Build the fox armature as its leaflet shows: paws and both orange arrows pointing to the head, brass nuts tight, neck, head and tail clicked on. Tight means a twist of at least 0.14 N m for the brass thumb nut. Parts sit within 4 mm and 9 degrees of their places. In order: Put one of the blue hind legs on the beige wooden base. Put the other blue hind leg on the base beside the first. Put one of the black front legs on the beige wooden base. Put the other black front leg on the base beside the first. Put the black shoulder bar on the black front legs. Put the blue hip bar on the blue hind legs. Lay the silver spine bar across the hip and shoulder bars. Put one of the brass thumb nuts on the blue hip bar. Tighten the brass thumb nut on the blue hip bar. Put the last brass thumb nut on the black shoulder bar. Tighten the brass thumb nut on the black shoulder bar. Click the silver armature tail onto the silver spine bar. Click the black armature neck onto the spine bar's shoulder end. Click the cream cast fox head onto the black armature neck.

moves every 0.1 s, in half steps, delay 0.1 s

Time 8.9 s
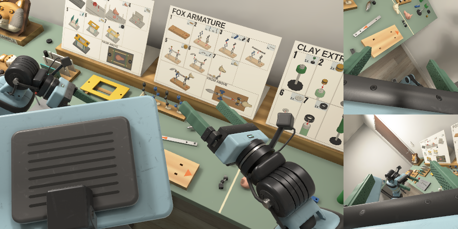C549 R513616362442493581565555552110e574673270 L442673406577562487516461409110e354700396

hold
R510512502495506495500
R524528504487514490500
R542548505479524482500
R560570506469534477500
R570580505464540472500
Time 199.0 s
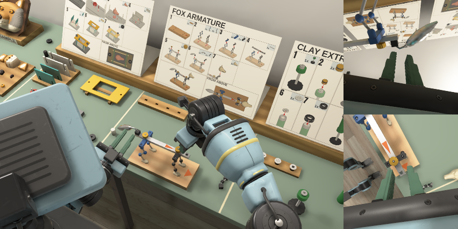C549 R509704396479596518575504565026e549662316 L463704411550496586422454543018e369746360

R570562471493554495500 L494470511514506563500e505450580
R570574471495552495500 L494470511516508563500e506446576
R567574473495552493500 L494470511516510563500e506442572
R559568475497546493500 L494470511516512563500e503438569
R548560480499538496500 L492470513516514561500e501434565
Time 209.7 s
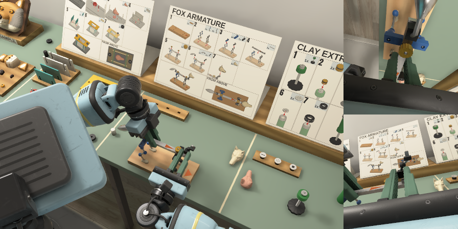C549 R507704393546483587588500453013e548698310 L482714409530594485547499588013e395690403

hold
R502502502500502498500
R502504502
R500506502
hold
R500504500
R500506500
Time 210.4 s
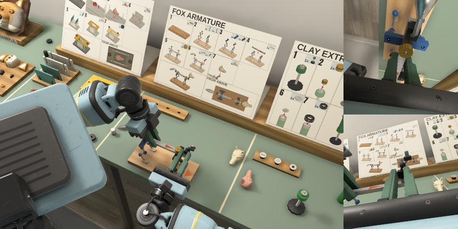C549 R507705394547482586588499452013e547698310 L482714409530594485547499588013e395690403

R500508500
R500508500
R500510500
R500508500
hold
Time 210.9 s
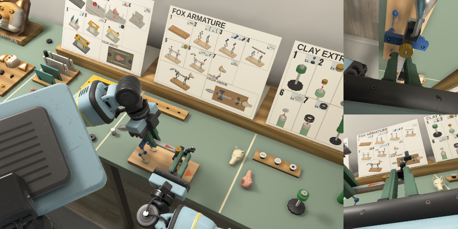C549 R507707394547482586588499452013e547699310 L482714409530594485547499588013e395690403

hold
R500508500
R500514500
R502520500
R502526502
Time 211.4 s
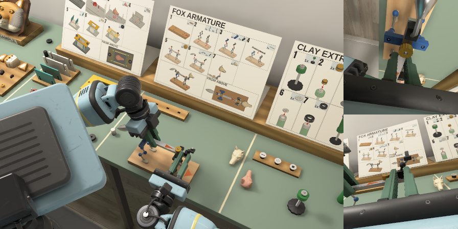C549 R507708393547481586588500452013e547700310 L482714409530594485547499588013e395690403

hold
hold
R502514500491500503500
R500504500
R500498502
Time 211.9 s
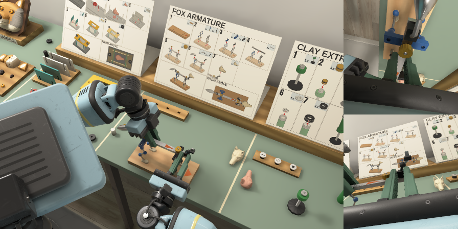C549 R507708393547480586588500452013e546701310 L482714409530594485547499588013e395690403

R500492500
R500492500
hold
hold
R500496500
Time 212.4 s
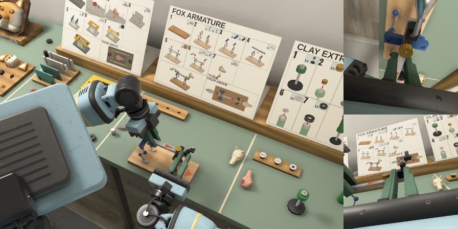C549 R507707394547483587588499452013e547700310 L482714409530594484547499588013e395690403

hold
R500502500
R500508500
hold
hold
hold
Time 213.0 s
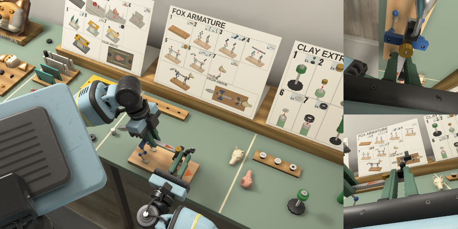C549 R507708394547482586588500452013e547701310 L482714409530594485547499588013e395690403

hold
hold
R500502500498500500511
R500500500
hold
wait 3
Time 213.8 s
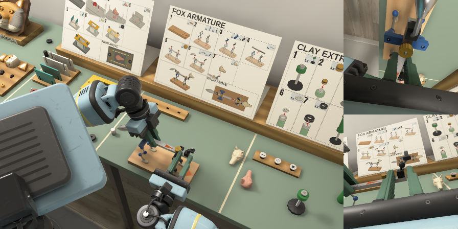C549 R507708393547483586588499452024e547700309 L482714410530594485547499588013e395690403

R494502489e500498502
R487504478e500502500
R484506471e498508498
R484506471e496510497
R489504480
